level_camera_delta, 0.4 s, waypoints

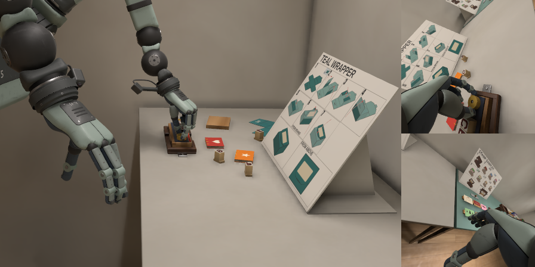R -137 286 630, 0 100 0, 86 0 -52, 81, tips 13 -10 103, 18 89 104, 3 90 105, -11 90 102. L -32 414 1246, 0 100 0, -88 0 48, 5, tips 0 -26 105, 25 -50 105, 5 -37 59, -8 -35 53. Base. Camera 461, 1 31 95, 100 -4 0

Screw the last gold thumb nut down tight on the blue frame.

R500500500501499500500 L500500500500500501511t512508500i490491500m500500499r500500499 B500500500
